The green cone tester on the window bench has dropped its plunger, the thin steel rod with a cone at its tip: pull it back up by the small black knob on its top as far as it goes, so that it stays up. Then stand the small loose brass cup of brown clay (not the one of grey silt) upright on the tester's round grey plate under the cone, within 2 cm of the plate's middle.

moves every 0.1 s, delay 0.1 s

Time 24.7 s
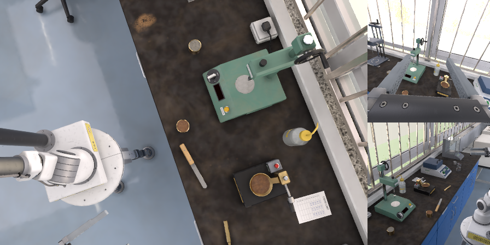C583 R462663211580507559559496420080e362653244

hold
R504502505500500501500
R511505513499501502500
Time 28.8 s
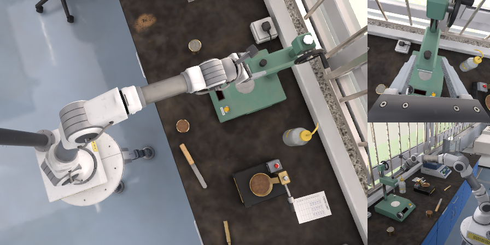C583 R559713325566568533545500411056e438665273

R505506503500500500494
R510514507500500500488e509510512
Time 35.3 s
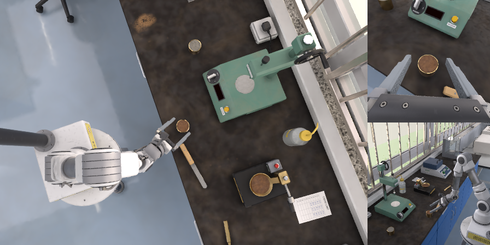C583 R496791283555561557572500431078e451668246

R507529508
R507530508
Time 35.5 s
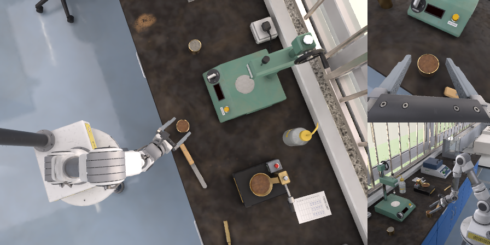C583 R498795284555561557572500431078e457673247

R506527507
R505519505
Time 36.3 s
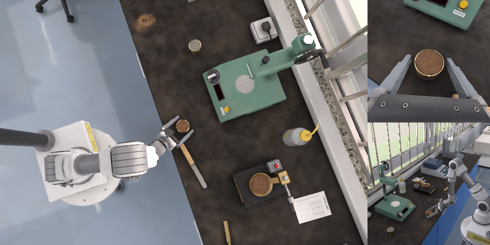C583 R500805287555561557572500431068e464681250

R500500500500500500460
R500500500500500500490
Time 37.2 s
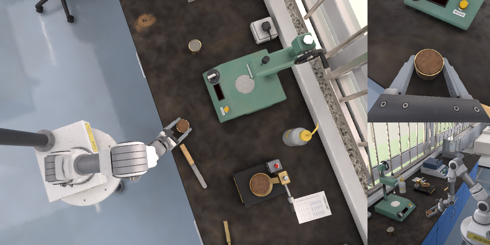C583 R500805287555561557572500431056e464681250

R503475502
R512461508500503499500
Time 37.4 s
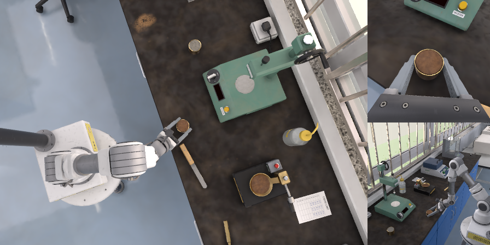C583 R500801287555561557572500431056e460677250

R521456514500506500500
R532457522500508500500
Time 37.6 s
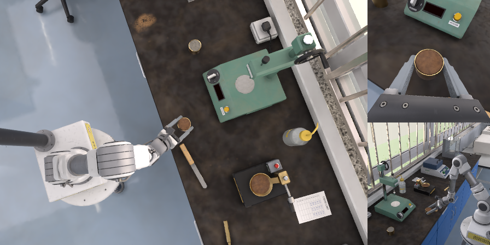C583 R504793290557561555569500428056e453670251

R538464525500508500500
R543475531500508500500
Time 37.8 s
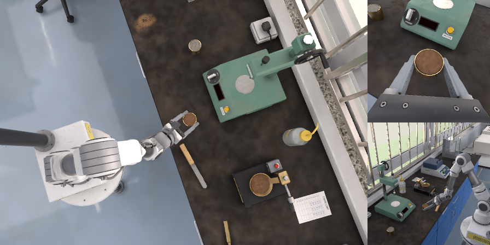C583 R514784296560562551564500423056e447665253

R546483532500508499500
R548491535501508499500
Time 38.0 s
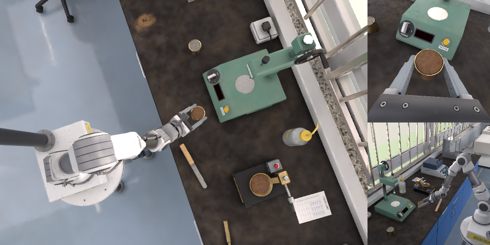C583 R521782301562562548561500421056e447665256

R548497534501507500500e509516535
R548500533500506500500e508520542
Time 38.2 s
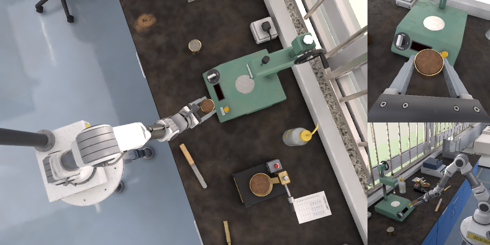C583 R531781308565561545557501418056e449668262

R548500534500506499500e506523545
R548501532500507499500e507527542
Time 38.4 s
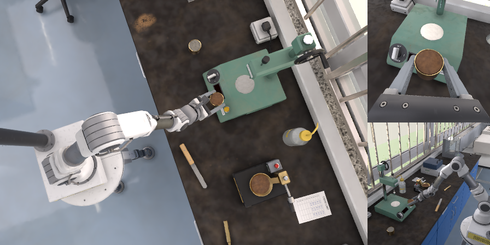C583 R540781315566561543554500416056e450673271

R546501530500507499500e506528540
R538501523500506499500e505526533
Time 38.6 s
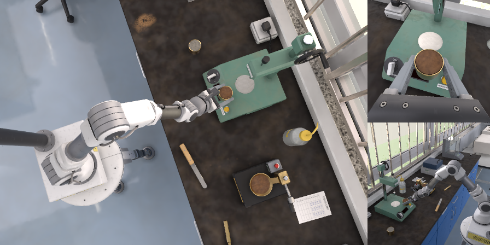C583 R550781321568561539550500413056e452678278

R528501516500505499500e503520524
R515501507e501512514
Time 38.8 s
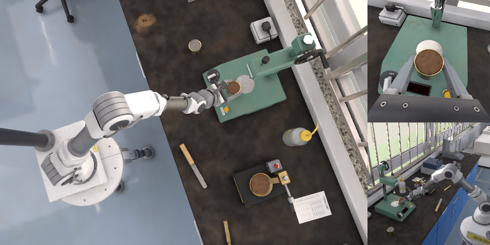C583 R556781324570561537547500411056e453683283

hold
R500500499
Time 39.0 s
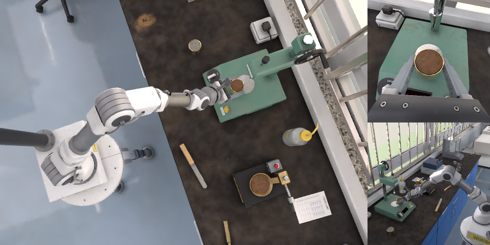C583 R557782325571561536546500411056e453684285

hold
hold
R511502505
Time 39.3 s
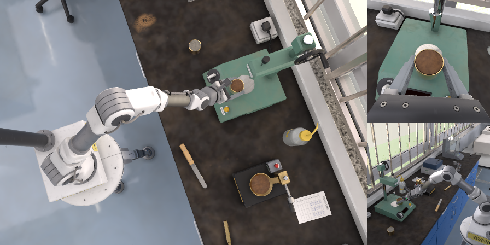C583 R557782325571561536546500411056e453684285

R522504510e512517504
R527508513e515523506
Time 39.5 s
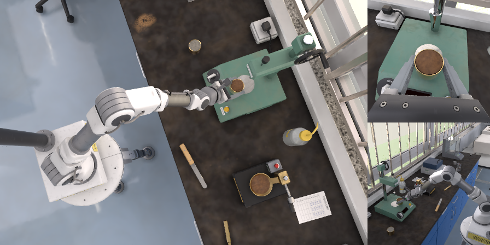C583 R559782326571561536546500411056e455687285

R523510512500501500500
R516511508
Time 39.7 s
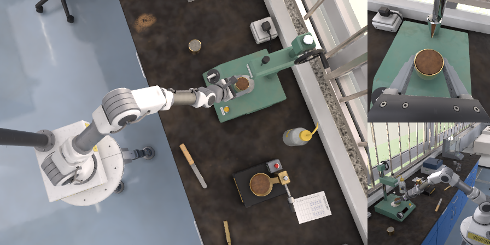C583 R565784329570561536546500411056e458691286

R509511504500500500500
R502507502
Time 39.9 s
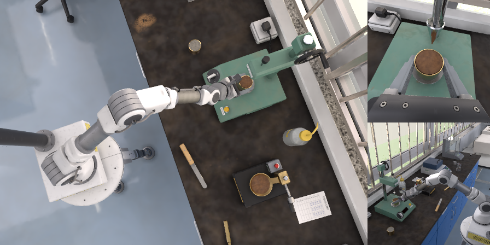C583 R568787330571561536545500411056e460695286

hold
hold
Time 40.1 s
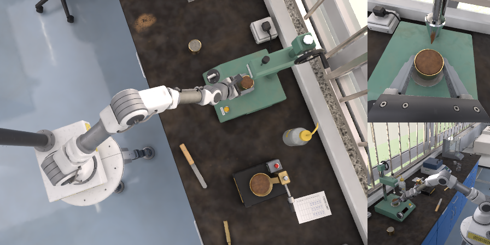C583 R568787331571561536546500411056e460695287

hold
R500502500500500500524
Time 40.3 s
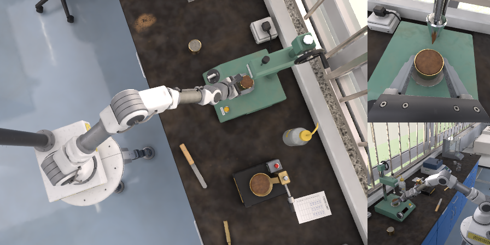C583 R568787331570561536546500411056e460695286

hold
hold
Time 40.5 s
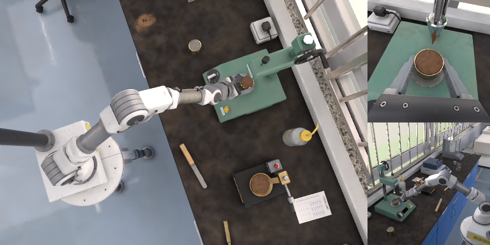C583 R568788331570561536546500411063e460695286

R500500500
hold
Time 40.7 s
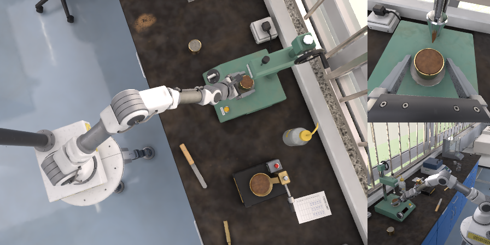C583 R568788331570561536546500411080e460695287

hold
R496498498
R489494494
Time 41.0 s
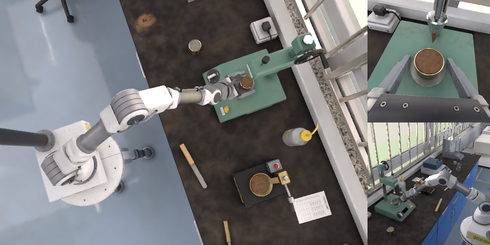C583 R568788330570561536546500411080e460695287

R479487489
R471482484
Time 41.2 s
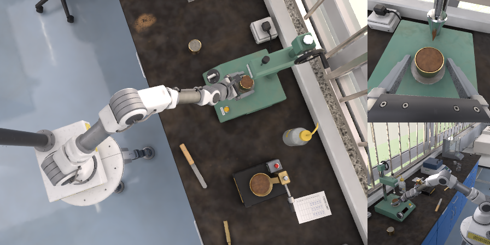C583 R564786328571561536546500411080e457691288

R465480482
R462479481
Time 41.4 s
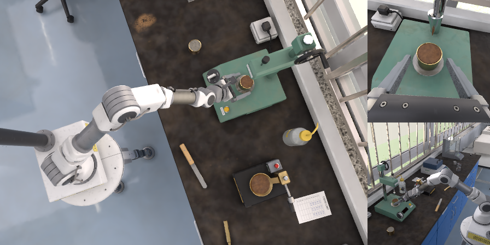C583 R559783326571561536546500411080e451685288

R466481482
R473485486
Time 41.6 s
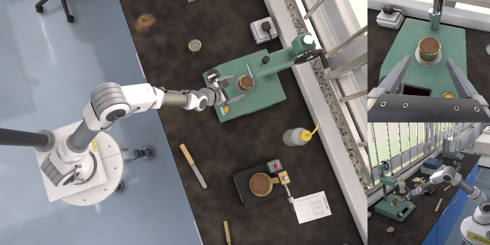C583 R551778322571561536546500411080e445678287

R483490491
R492495496
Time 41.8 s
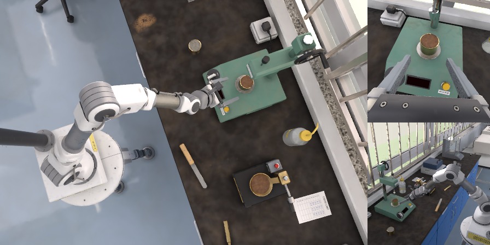C583 R546776320571561536546500411080e442675287

hold
hold
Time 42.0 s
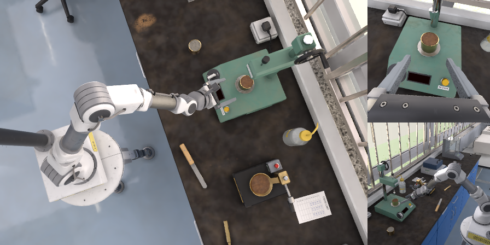C583 R545775319571561536546500411080e442675286

hold
hold
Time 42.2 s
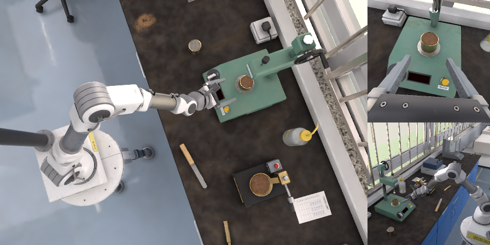C583 R545775319571561536546500411080e442675286

hold
hold
